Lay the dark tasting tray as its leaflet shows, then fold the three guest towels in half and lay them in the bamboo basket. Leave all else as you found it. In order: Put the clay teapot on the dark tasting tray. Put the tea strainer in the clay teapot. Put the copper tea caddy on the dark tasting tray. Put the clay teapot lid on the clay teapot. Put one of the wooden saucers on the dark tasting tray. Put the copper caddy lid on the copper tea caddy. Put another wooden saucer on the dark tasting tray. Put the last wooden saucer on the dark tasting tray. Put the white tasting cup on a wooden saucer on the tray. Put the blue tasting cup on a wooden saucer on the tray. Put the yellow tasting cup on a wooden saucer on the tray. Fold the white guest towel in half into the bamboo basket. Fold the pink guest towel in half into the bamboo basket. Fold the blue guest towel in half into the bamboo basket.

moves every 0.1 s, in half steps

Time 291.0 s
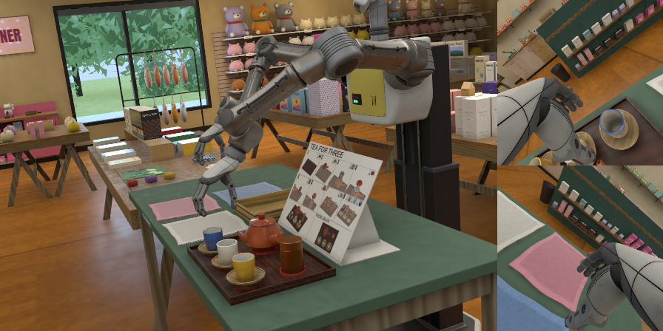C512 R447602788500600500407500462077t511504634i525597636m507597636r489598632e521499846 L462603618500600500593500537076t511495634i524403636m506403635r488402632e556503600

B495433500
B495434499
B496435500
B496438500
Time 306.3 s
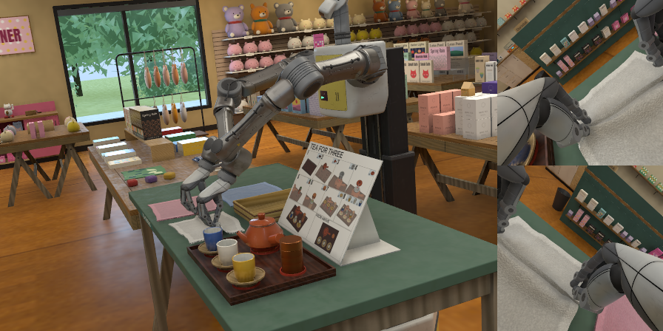C512 R435632713500600500410500457004t517541631i526561637m506562634r489563631e474537802 L452631670499600499595501530000t517461634i526447635m503447635r489449631e537521661

R503510503t497484502i500515501m500511501r500510500 Lt505461480
R503510503t499495501i499506500m500506501 Lt505461480
R503510503i499501499 Lt505461480
R505510502t500501501i499499499 Lt505461480
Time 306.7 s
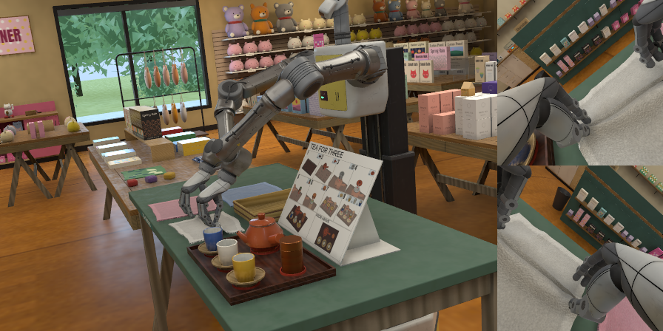C512 R435634713500600500410500457032t515526633i526575637m506573635r489573631e475539801 L452631670499600499595501530000t517461634i526447635m503447635r489449631e537521661

R505510502 Lt505461480
R503508503 Lt505461480
R503506503t500501500i499499499 Lt505461480
R503504503t500501501 Lt505461480
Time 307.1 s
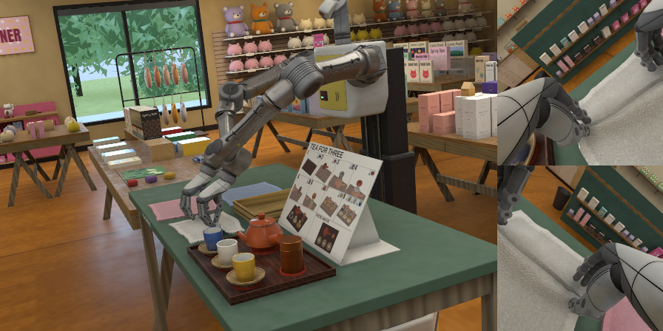C512 R436637713500600500410500457030t515527634i525574636m506573635r489573631e476541801 L452631670499600499595501530000t517461634i526447635m503447635r489449631e537521661

Lt505461480
Lt505461480
Rt500501500 Lt505461480
Lt505461480
Lt505461480
R501500502 Lt505461480
R501504502 Lt505461480
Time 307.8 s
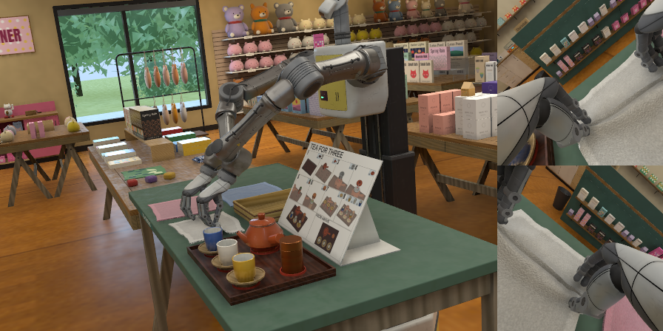C512 R436637713500600500410500457029t515528634i525573635m506573635r489573631e476542801 L452631670499600499595501530000t517461634i526447635m503447635r489449631e537521661

R502504504 Lt505461480
R502504504 Lt505461480
R502502504 Lt505461480
R502504504 Lt505461480
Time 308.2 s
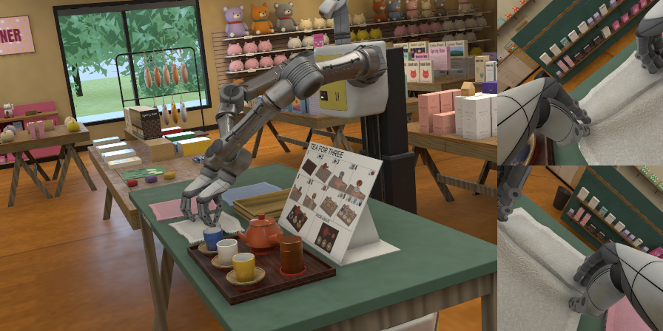C512 R436639713500600500410500457029t515528634i525573635m506573635r489573631e476543801 L452631670499600499595501530000t517461634i526447635m503447635r489449631e537521661

R502504504 Lt505461480
Lt505461480
Lt505461480
R501504502 L502498504t505461480
Ri500499500 Lt505461480
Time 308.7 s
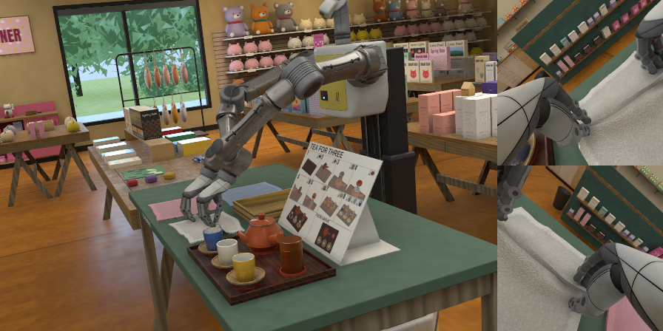C512 R436639713500600500410500457029t515528634i525573635m506573635r489573631e476544800 L452631670499600499595501530000t517461634i526447635m503447635r489449631e537521661

Lt505461480
Lt505461480
Lt505461480
Lt505461480
Lt505461480
Rt500502500i500499500m500499500r500499500 Lt505461480
R503502503t501505500i500496500m500496500r500496500 Lt505461480
Rt501506500i500495500m500495500r500495500 Lt505461480
Rt501506500i500494500m500495500r500495500 Lt505461480
